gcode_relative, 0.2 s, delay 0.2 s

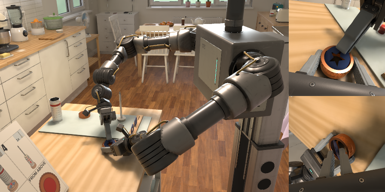R 532 -71 47, -8 68 -73, 9 -73 -68, 13. L 530 -55 17, 63 -66 -42, -73 -69 -1, 65. Base. Camera 511 957 696, -12 -90 -41, -99 14 -2

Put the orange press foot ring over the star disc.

T1 G91 G1 X0.4 Y-3.2 Z1.0 A-4.6 B-0.5 C-0.3 S12.8
T2 G91 G1 X0.0 Y0.0 Z0.0 A0.0 B0.0 C0.0 S55.3
